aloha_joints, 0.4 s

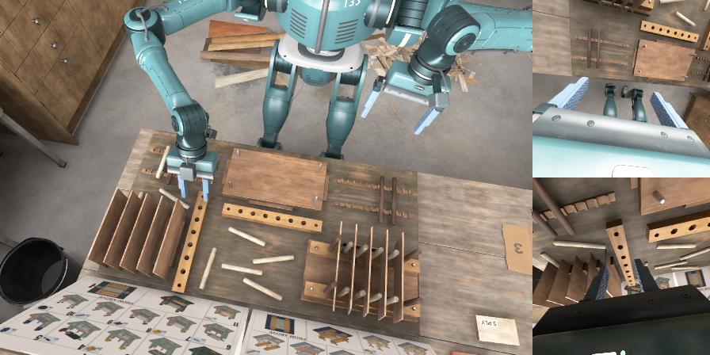R joints 92 42 -93 87 -106 69 44, 612 -219 104, 44 3 -90, -7 100 0, 46. L joints 126 53 -95 110 -66 93 -123, 412 195 286, 17 -13 -98, -4 -99 13, 110. Torso joints 363. Base. Camera 893 35 874, -43 -11 -90, -24 97 0
[2.201, 0.918, -1.667, 1.915, -1.150, 1.615, -2.138, 1.00, 1.609, 0.734, -1.617, 1.512, -1.848, 1.212, 0.768, 0.42, 0.363, 0.000, 0.000, 0.000]

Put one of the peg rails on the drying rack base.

[2.202, 0.918, -1.667, 1.917, -1.150, 1.615, -2.137, 1.00, 1.546, 0.795, -1.675, 1.641, -2.147, 0.992, 0.971, 0.42, 0.363, 0.000, 0.000, 0.000]
